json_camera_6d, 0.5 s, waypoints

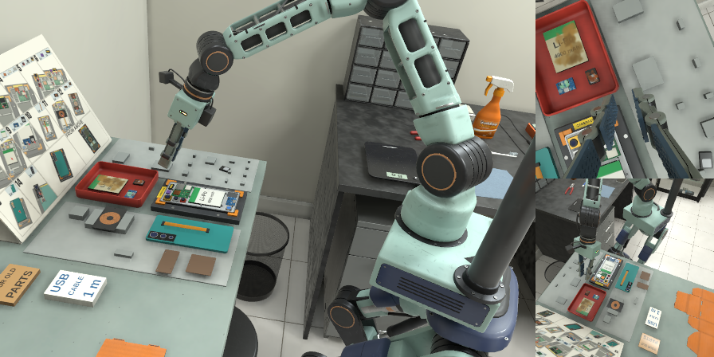R -230 -53 1048, -44 70 56, 23 -52 82, 24. Base. Camera 1444, 11 -83 -55
{"arm": {"position": [-0.230, -0.053, 1.048], "rotation": [-0.865, -0.497, -0.067, 0.232, -0.516, 0.824], "gripper": 0.024}, "base": [0.000, 0.000, 0.000]}

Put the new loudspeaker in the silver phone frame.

{"arm": {"position": [-0.118, -0.063, 1.109], "rotation": [-0.819, -0.569, 0.072, 0.395, -0.468, 0.790], "gripper": 0.024}, "base": [0.000, 0.000, 0.000]}
